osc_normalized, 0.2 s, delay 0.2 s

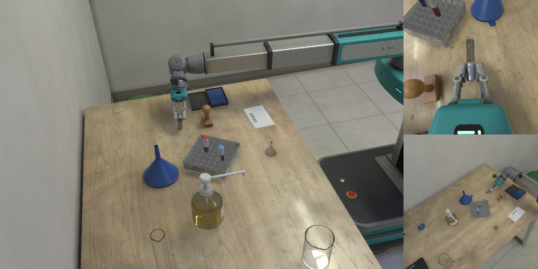R 987 91 56, 14 82 -56, 98 -17 0, 16. Camera 1092 1304 958, -11 -77 -63, -98 20 -6

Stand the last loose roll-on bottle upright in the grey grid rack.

[0.001, 0.000, 0.121, 0.000, 0.000, 0.000, 1.00]
